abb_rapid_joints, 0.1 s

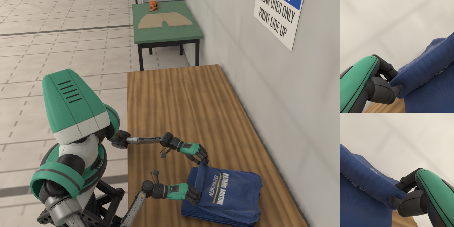R joints 66 35 -82 118 -14 -71 83, 555 7 912, 63 12 -77, 75 13 64, 3, tips 22 43 122, 22 63 127, 3 59 125, -13 52 122, -27 54 109. L joints 7 29 -1 124 24 -39 7, 566 219 913, 63 -14 -76, -74 19 -65, 3, tips 14 -43 122, 19 -62 126, 3 -61 126, -13 -55 122, -28 -55 109. Torso joints 214. Base. Camera 668 -836 2019, -19 78 -60, 98 21 -3
T_ROB_R: MoveAbsJ [66.4,35.1,-81.7,117.6,-14.1,-70.5,83.4], vmax, fine, tool0;
T_ROB_R: g_MoveTo 2.6;
T_ROB_R: Set_thumb [22.1,43.5,122.4];
T_ROB_R: Set_index [21.8,63.3,127.0];
T_ROB_R: Set_middle [3.4,58.8,125.2];
T_ROB_R: Set_ring [-12.9,52.0,121.6];
T_ROB_R: Set_little [-27.4,54.1,109.5];
T_ROB_L: MoveAbsJ [6.5,29.4,-1.3,123.7,24.5,-38.5,7.0], vmax, fine, tool0;
T_ROB_L: g_MoveTo 3.0;
T_ROB_L: Set_thumb [14.3,-43.2,122.3];
T_ROB_L: Set_index [18.9,-61.8,125.9];
T_ROB_L: Set_middle [3.3,-60.6,126.1];
T_ROB_L: Set_ring [-12.6,-54.9,122.0];
T_ROB_L: Set_little [-27.8,-55.1,109.2];
Set_torso [214.1];
Set_base [0.0,0.0,0.0];

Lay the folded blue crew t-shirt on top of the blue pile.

T_ROB_R: MoveAbsJ [64.4,35.4,-82.7,118.2,-16.8,-70.8,84.5], vmax, fine, tool0;
T_ROB_R: g_MoveTo 0.0;
T_ROB_R: Set_thumb [20.6,73.1,105.6];
T_ROB_R: Set_index [19.6,36.4,115.7];
T_ROB_R: Set_middle [4.3,49.2,120.3];
T_ROB_R: Set_ring [-12.8,52.8,121.6];
T_ROB_L: MoveAbsJ [3.2,28.9,-0.9,124.4,23.6,-36.4,6.7], vmax, fine, tool0;
T_ROB_L: g_MoveTo 0.0;
T_ROB_L: Set_thumb [20.0,-73.0,105.5];
T_ROB_L: Set_index [20.1,-39.0,116.6];
T_ROB_L: Set_middle [4.3,-48.4,120.6];
T_ROB_L: Set_ring [-12.0,-53.4,121.7];
Set_base [0.0,0.1,0.0];
